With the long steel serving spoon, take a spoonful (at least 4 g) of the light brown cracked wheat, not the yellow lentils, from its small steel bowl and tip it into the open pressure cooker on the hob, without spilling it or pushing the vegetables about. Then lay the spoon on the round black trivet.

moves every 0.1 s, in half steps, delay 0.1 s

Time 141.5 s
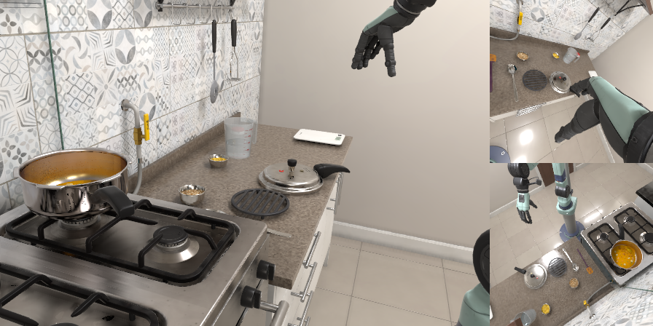C521 R576526488500600500458500591096t515488623i521606624m504606625r487607622l472604602e616488373

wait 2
Ri501500500r500489501l500498501
Ri502500500m501500500r500458494l502476507
Rm502500500r502437467l506446496
Rm502500500r503451448l507440468
Ri501500500l505464455
Rl501490466
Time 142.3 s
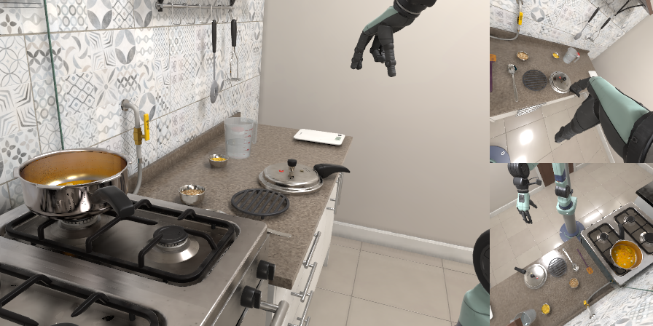C521 R576526488500600500458500591096t515488623i523606624m506606625r489542589l477548596e616488373

Rl500501485
Rt500501500i500499500m500499500r500501495
R490514502498504499500t500512501i500485501m500488500l500501497
R475534505496512500500i500485501
R455560509491522500500t500514501i500488500m500488500
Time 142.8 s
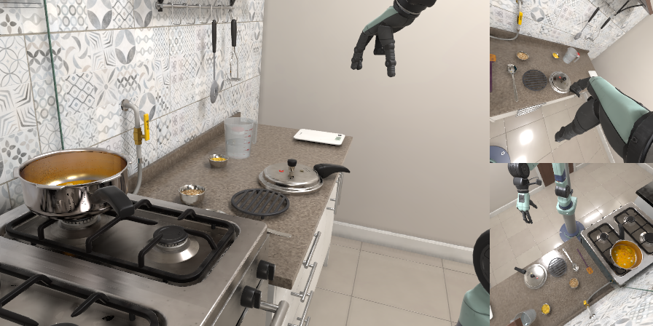C521 R575527488500600499459501591087t515495624i524595626m506599625r490540566l478539560e616488374

R441580511488530501500t500512500i500489500m500488500
R433594513487532500500t500513500i500488500m500488500
R429598512487534500500t500512500i500488500m500488500
R428600513488532501500t500511500i500488500m500488500
R428600513487532503500t500510500i500488500m500488500
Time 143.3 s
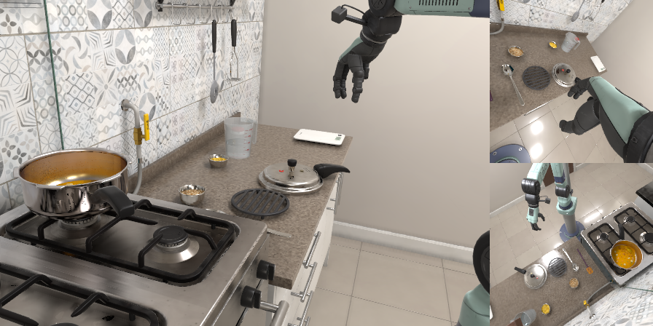C521 R560547490498599489483510598049t515514625i524577625m506580625r490540566l478539560e612488386

R430602514489530504500t500509500i500488500m500488500
R429602512489530504500t500510500i500494500m500489500
R429602512489528504500t500509500i500496500m500494500
R428602513491526504500t500504500m500496500
R431602513491524504500i500498499m500498499
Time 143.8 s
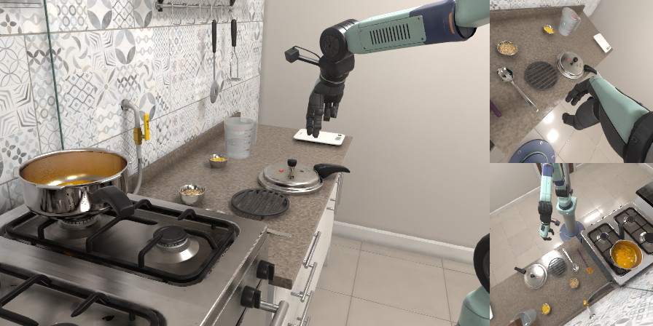C521 R545569493493598482504518598021t515528625i524564626m506564626r490540566l478539560e605490399

R431602513493522505500t500505499i500496499m500496499r500500499l501500499
R431602513493520505500t500502500i500501500m501500500r499500500l501500500
R432602511496518504500i500501501r500500501
R432602511496516503500m500501500r500500501
R432600511496514503500
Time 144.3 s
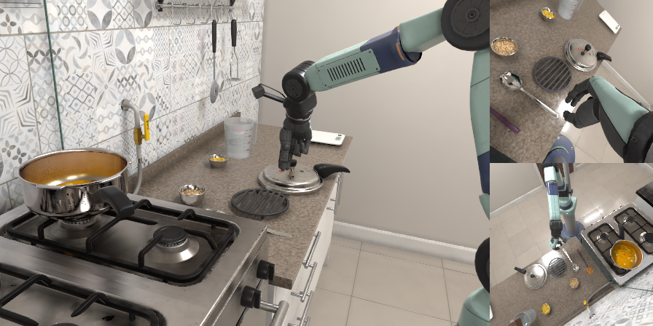C521 R529593496486596477520525595016t515531624i524562625m507562625r490540566l479539559e591497415

R434600512496512503500
R437596511496510503500
R441590511498508504500
R447582507498506504500
R457568505
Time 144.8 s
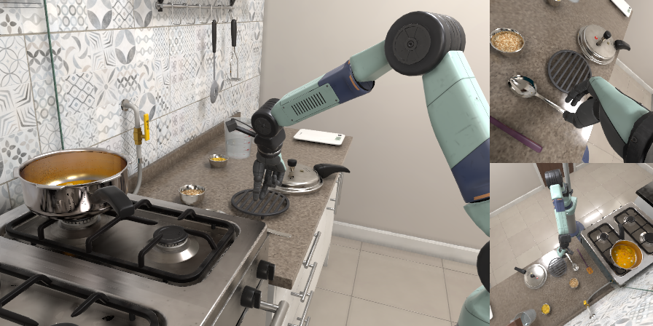C521 R513616499482595476528528592016t515531625i524562626m506562625r490540567l479539560e575509427

R466552505
R479534505500502500500
R490516502
hold
hold
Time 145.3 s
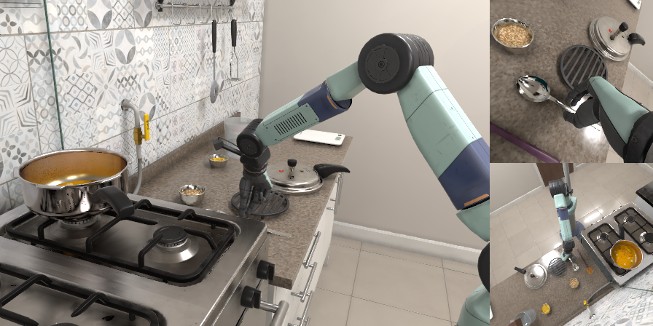C521 R506627500481595476530529591016t515531625i524562626m506562625r490540567l479539560e567517431

hold
R502504501
R502508501
R504512500
R504512500
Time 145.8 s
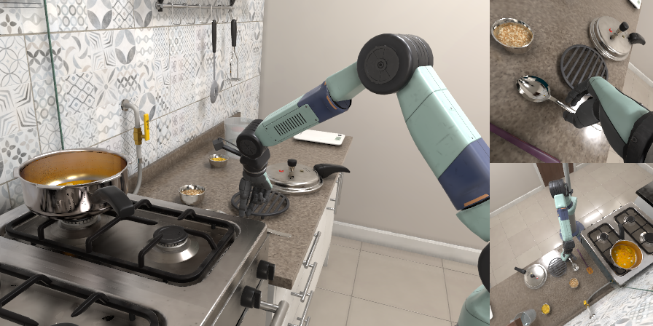C521 R506628500481595476530529591016t515531625i524562626m506562625r490540567l479539560e567517431

R503512499
R500512500
R500514500
R500514500
R500514500
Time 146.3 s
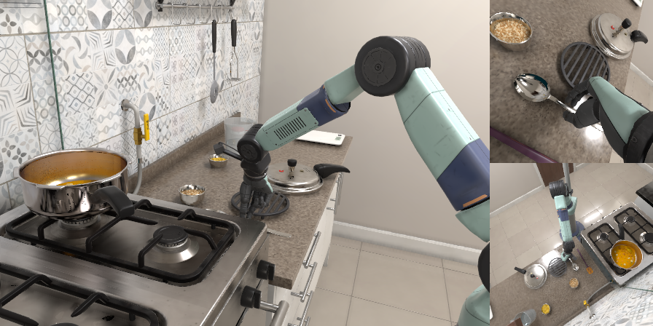C521 R506631500481595476530529591016t515531625i524562626m506562625r490540567l479539560e566518432

R500512500
R502510501
R500508500
R500506500
R500506500
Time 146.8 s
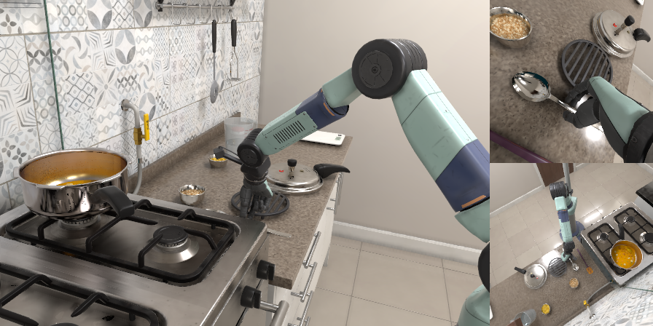C521 R507633500481595476530529591016t515531625i524562626m506562625r490540567l479539560e566519432

hold
R500506500
R500506500
R500506500
R500500500i500501500
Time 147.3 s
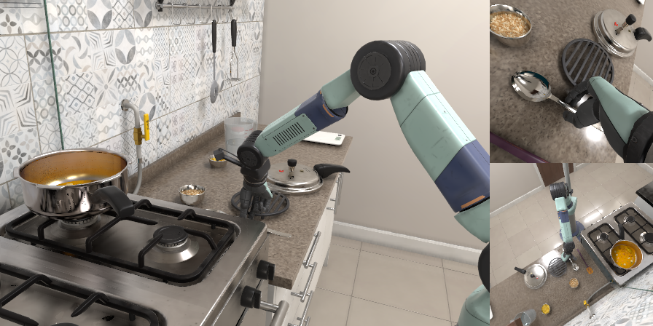C521 R506634500481595476530529591016t515531625i524562626m506562625r490540567l479539560e565520433

Rm500501501
hold
hold
hold
hold
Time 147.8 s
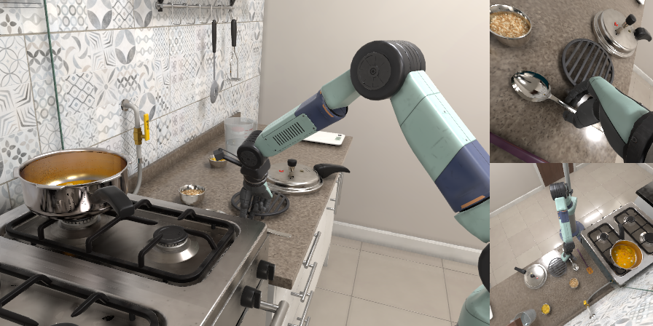C521 R506634500481595476530529591016t515531625i524562626m506562625r490540567l479539560e565520433

R501498503488498505500
R502496505478498509500m500501500
R503496508479498507500
hold
hold
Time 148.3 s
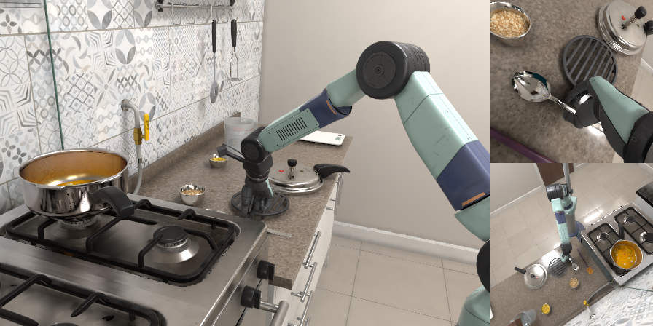C521 R507634500478592467528539588016t515531625i524563626m506562625r490540567l479539560e570521438

R500500500499500502500
Rt500506500i500494500m500496501
Rm500496500
Rt500506500i500494500m500495500
Rt500506500i500494500m500494500
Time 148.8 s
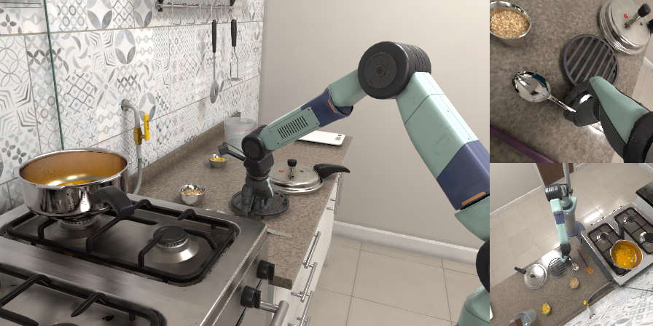C521 R507633500477591465528541587008t515536625i524558626m506559626r490540567l479539560e570521439

Rt500500499i500493500m500497500
Rt500506498i499497499m500498499r500500499
Rt501513495i499496497m500497497r500500497l500500498
Rt502519493i498494496m499494496
R500500500i498493495m499493496r500500497l501500497
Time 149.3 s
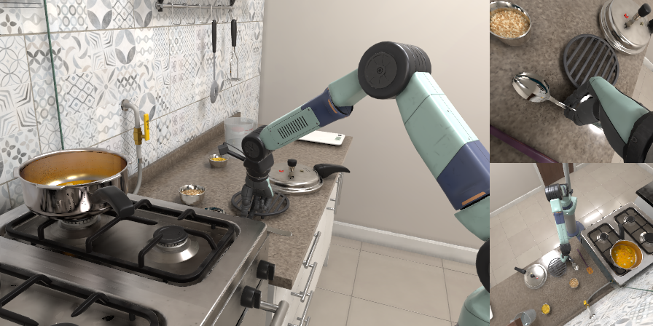C521 R507633500477591465528541587003t515537624i524553627m506556625r490540565l479539559e570521439

R500498500i498493497m499492497r500500497
R500492500t503514495r500500497l501500498
R500486500r500500497l500500498
R500480500r500500497l500500498
R500476500
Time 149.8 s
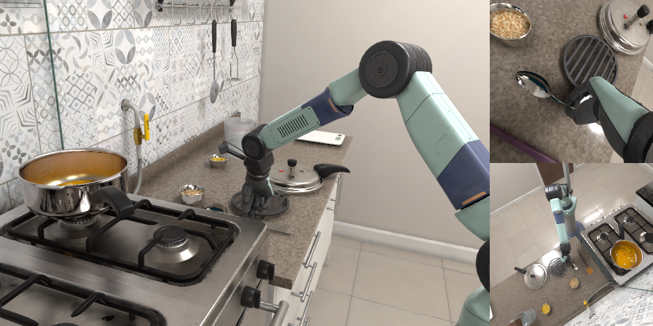C521 R507632500477591465528541587000t515541623i523553625m505554625r490540561l479539555e571520438

R500470500i499492497m500495497r500501497l500501498
R500468500
R500468500
R500478500i498491496r499501499l500501499
hold
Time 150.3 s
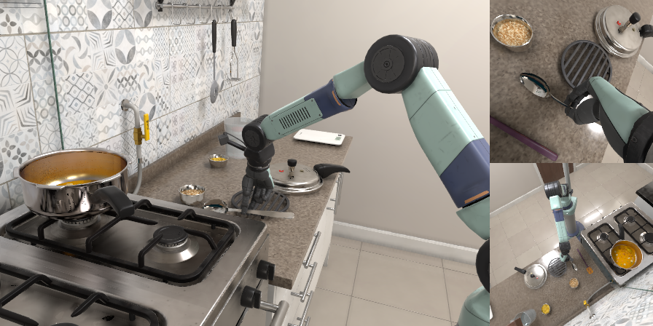C521 R507625500477591465528541587000t515541623i524554625m506554624r490541557l479540552e573517436

hold
Rr500502499l500501499
hold
hold
R496496498495506502500
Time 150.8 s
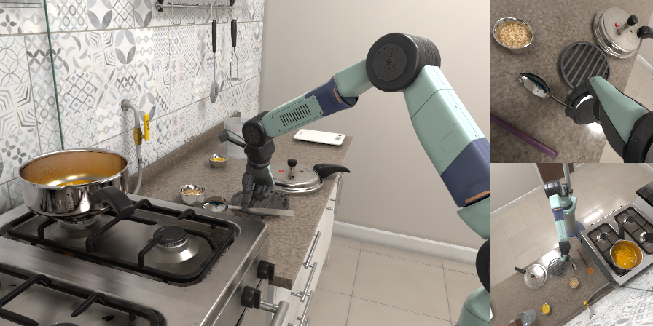C521 R507624500477591465528541587000t515541623i524554625m506554624r490543556l478542551e573517436

R492490494487514503500
R489484490480520504500
R488480487475526505500
R486478488470528505500
R484478487470528505500
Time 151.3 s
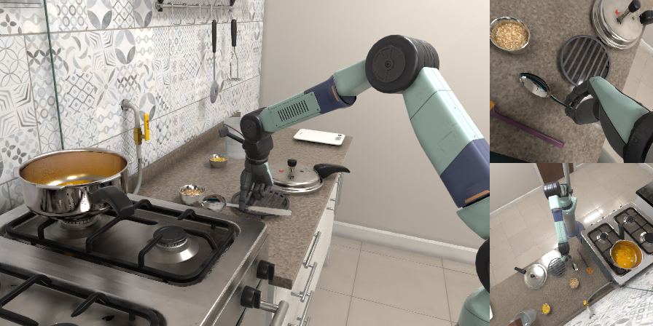C521 R504621498469585457538552576000t515541623i524554625m506554624r490543556l478542551e573519439

R481478488470528505500
R481476488470530505500
R480476490470530505500
R479476492470528505500
R479474494470528505500
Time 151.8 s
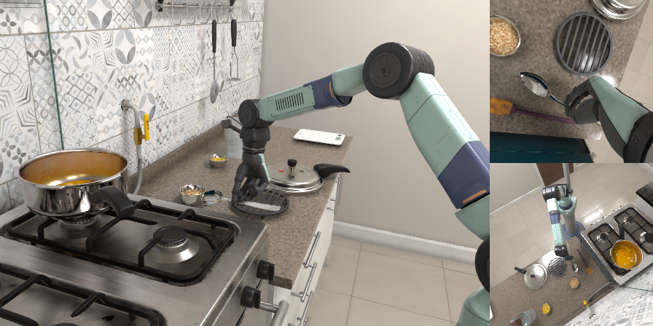C521 R499615495454571447551570550000t515541623i524554625m506554624r490543556l478542551e574523443

R478476496469530505500
R477476497468530506500
R476476499470530507500t501513495i497490496m500496498
R476476499470528505500
R475476501470528505500
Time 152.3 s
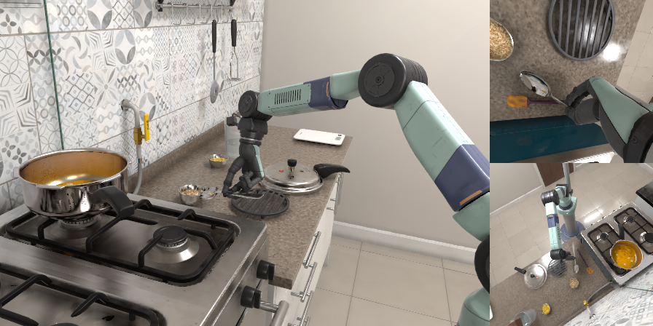C521 R494610494439557445555580522000t515541623i524554625m506554624r490543556l478542551e574528448

R476478504470528505500
R477478506470530505500
R476478508470530505500
R475478510470530507500
R474478512470530507500
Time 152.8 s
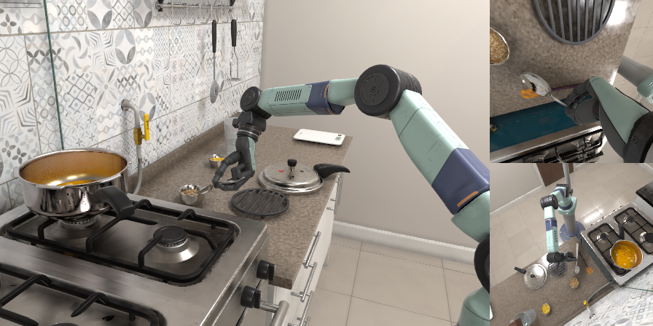C521 R487604495424541449553584489000t515541623i523554625m506554624r490543556l478542551e574534452

R476480513472530506500
R475480514472528506500
R474480516470528505500
R475484519470528505500
R479484521470530505500
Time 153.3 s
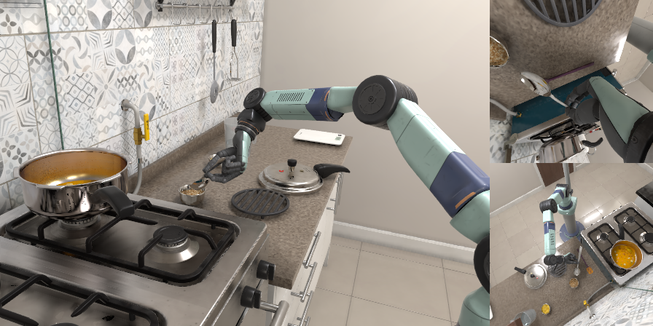C521 R481598499412526461543580457000t515541623i523553625m506554624r490543556l478542551e575541457

R479486523470530507500
R479484523470530507500
R479488525470530505500
R479488528472530506500
R480492530470530505500
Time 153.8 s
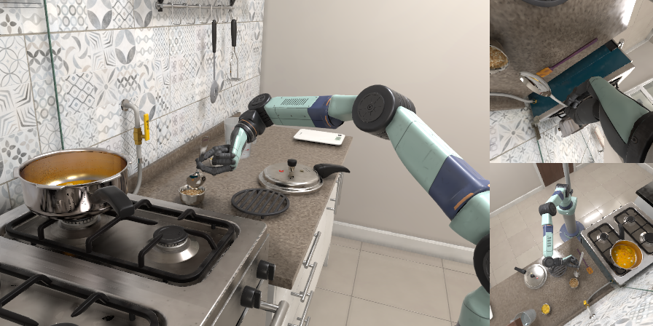C521 R475594505403515479526567431000t515541623i523553625m506554624r490543556l478542551e576546460

R482492531470530505500
R482492531470530505500
R484494532472530506500
R485500535470530505500
R487500536470530505500
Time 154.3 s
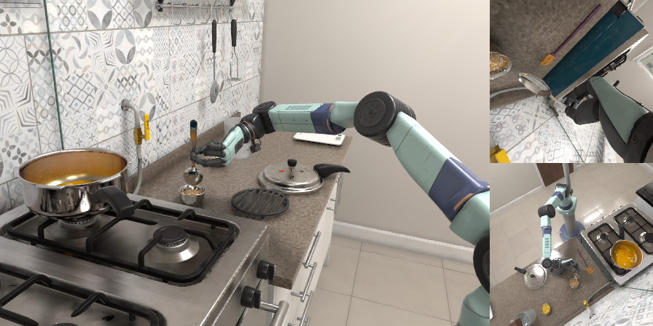C521 R471592513400508500504549413000t515541623i523553625m506554624r490543556l478542551e579550463

R487502536470528505500
R489502535472528506500
R492506534474528507500
R493504532477526506500
R496506527480520504500
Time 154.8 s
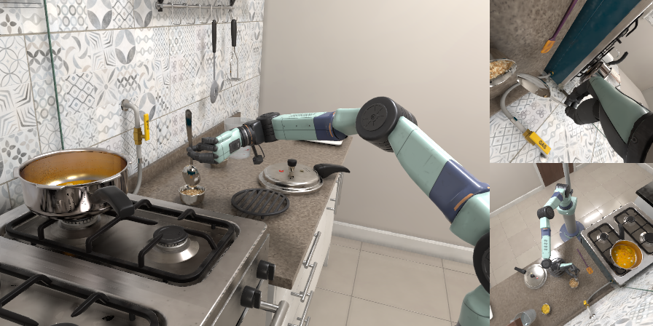C521 R468592522403506522480527406000t515541623i523553625m506554624r490543556l478542551e581553465

R496506521486514502500
R499504511490508502500
hold
hold
R499508502499500502500
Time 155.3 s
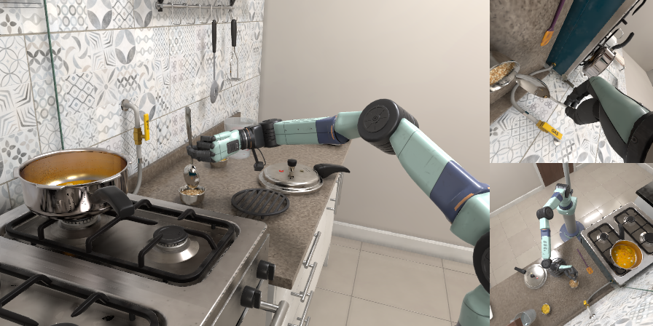C521 R467593527405507532470516406000t514541623i523553625m506555624r490543556l478542551e582555466

R498518504498500504500
R497528505498500504500
R498528504498500504500
R500530504
R499530502502500501500
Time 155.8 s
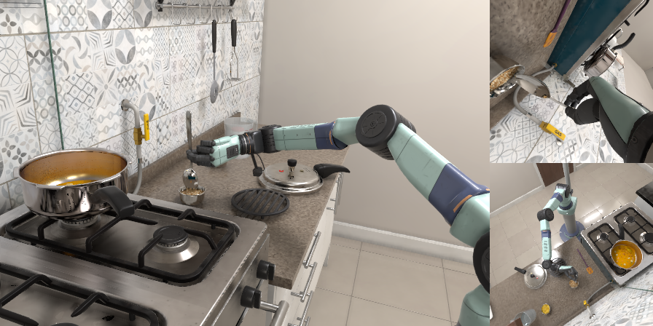C521 R467598528405505532469514406000t514541623i523552625m506555624r490543556l478542551e581560468

R498530499506498496500
R494530495513494493500
R493522492521492486500
R490518488529490483500
R494512486532488480500
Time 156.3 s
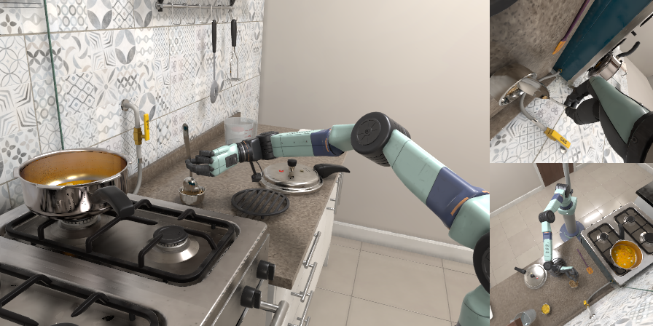C521 R466605527405507529473522406000t514541623i523552625m506555624r490543556l478542551e579562467

R493514483534486481500
R495514484534486481500
R495518484534486481500
R496518482535486484500
R497520483537486485500
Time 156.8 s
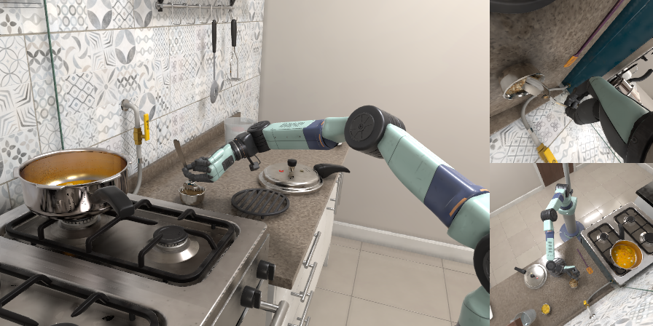C521 R464608523403515522488549414000t514541623i523552625m506555624r490543556l478542551e574557464

R500520482536484487500
R502522483535484488500
R506522483536484491500
R507522481537484494500
R511520483538482496500
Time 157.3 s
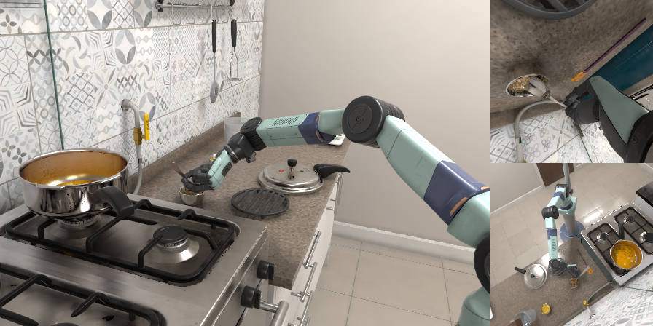C521 R465614519403519515504573432000t514541623i523552625m506555624r490543556l478542551e571550460

R512520486535480497500
R514518489534478499500e513482497
R516516490534478499500e513484500
R519514489534478499500
R517512488535476502500
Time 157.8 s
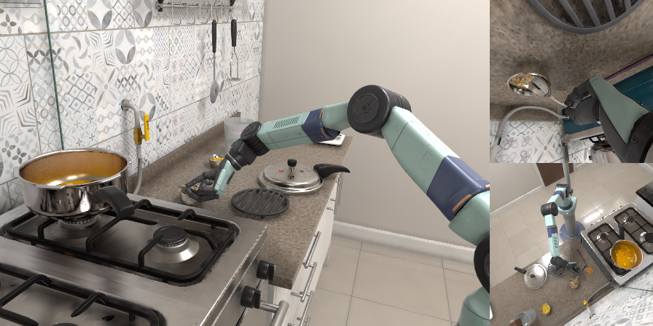C521 R468618515402518504515589457000t514541623i523553625m506554624r490543556l478542551e574545458

R520514492534476504500
R521512493533476505500
R520510492533478505500
R517510493533482505500t503513496i498490496m500496499
R511512492535490506500
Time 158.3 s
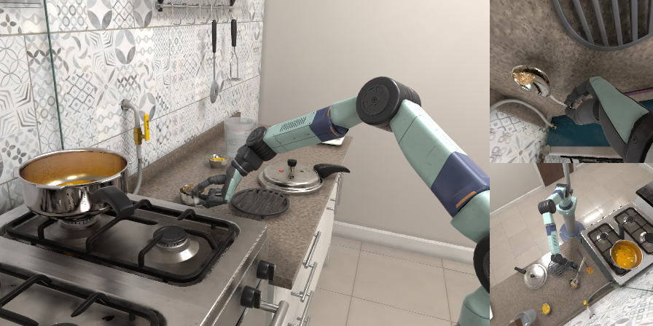C521 R472621512402516490518598486000t515541623i523553625m506554624r490543556l478542551e578541458

R505510489538498510500
R502508487538500510500
R504510491538502510500
R502508492534500508500
R503506495528500507500
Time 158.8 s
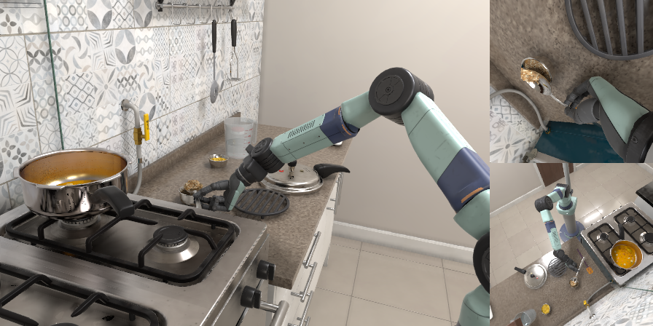C521 R473623510401513490511598517000t515541624i524553625m506554625r490543556l478542551e584536459

R502502496518500504500
hold
R500500500
hold
hold
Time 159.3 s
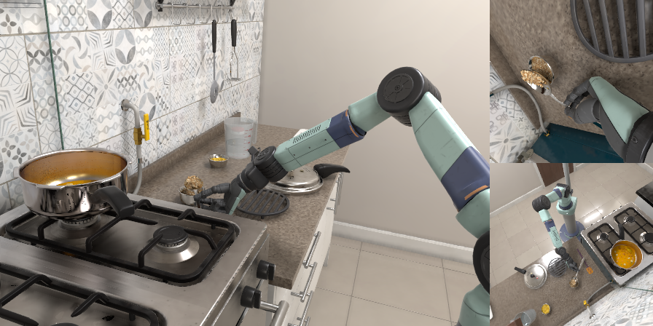C521 R474624509401511492508595530000t515541624i524553625m506554625r490543556l478542551e588537460

hold
Rt501513495i497489495
hold
hold
hold
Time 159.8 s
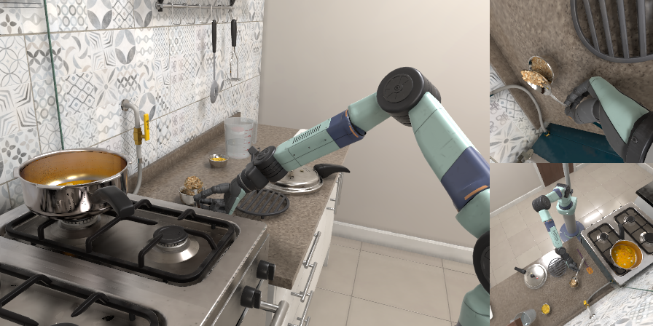C521 R474624509401511492508595529000t515541624i523553625m506554625r490543556l478542551e588537460

hold
hold
hold
hold
hold
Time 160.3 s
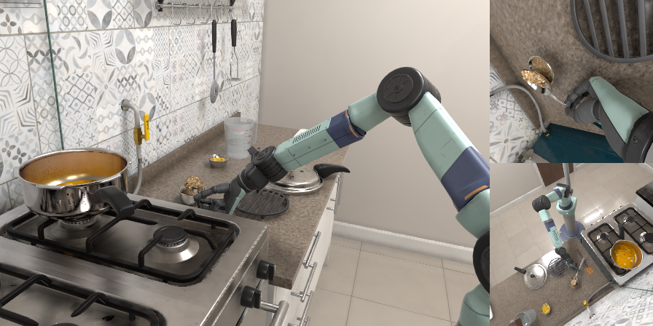C521 R474624509401511492508595529000t515541624i523553625m506554625r490543556l478542551e588537460

hold
R500480500
R503458499502498501500
R504432497501494503500
R504420497501494503500
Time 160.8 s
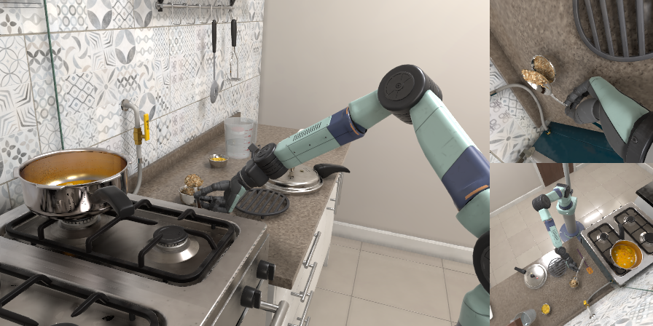C521 R474621509401511491508595530000t515541624i523553625m506554625r490543556l478542551e588535459

R501406494501492503500
R501400489501492503500
R500396487501490503500
R498396481501490503500
R493394474499490502500
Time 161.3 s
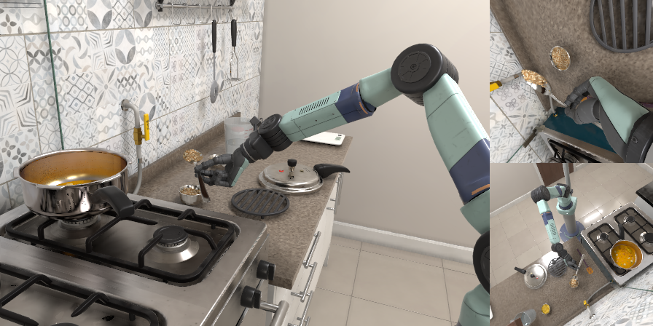C521 R475599507401509485504595531000t515541624i523553625m506554625r490543556l478542551e591523452

R491394464500490500500e511456461
R484398452500488500500e507458459
R478406442500488500500
R472416430499490502500
R469424424499490502500
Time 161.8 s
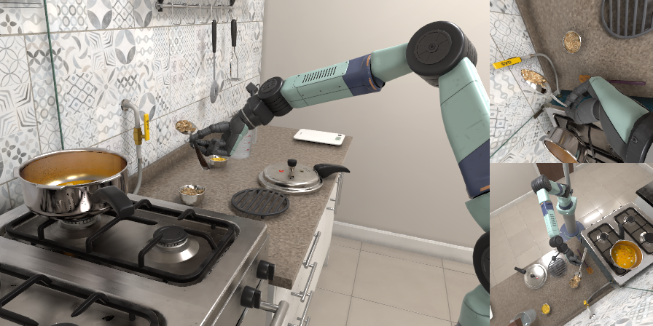C521 R472575498403509477501595530000t515541624i523553625m506554625r490543556l478542551e592513442

R465432418498490499500
R461442411498490499500
R461456407498490499500
R461468404498490499500
R457478403498490499500
